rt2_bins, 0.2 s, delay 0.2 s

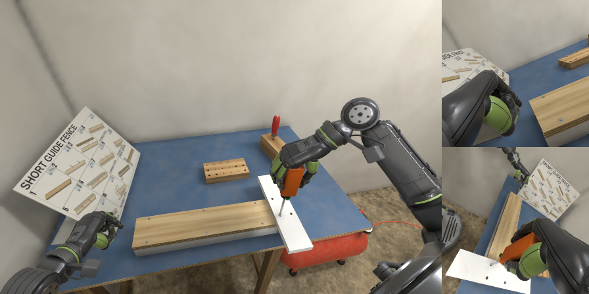R 332 -363 1040, -2 2 -100, 44 90 1, 35, tips 14 22 124, 21 71 125, 4 72 125, -13 71 122, -28 67 110. L 507 73 908, 30 -47 -83, -85 26 -46, 0, tips 21 -44 80, 17 -48 124, 6 -44 75, -10 -40 66, -22 -38 59. Base. Camera 98 -40 1449, 69 -35 -63, -45 -89 0

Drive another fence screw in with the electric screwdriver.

0 128 129 126 128 128 128 203 128 128 128 128 128 128 128 128 128 128 128 128 128 128 128 128 128 128 128 128 128 255 128 128 128 128 128 128 128 128 128 128 128 128 128 128 128 128 128 128
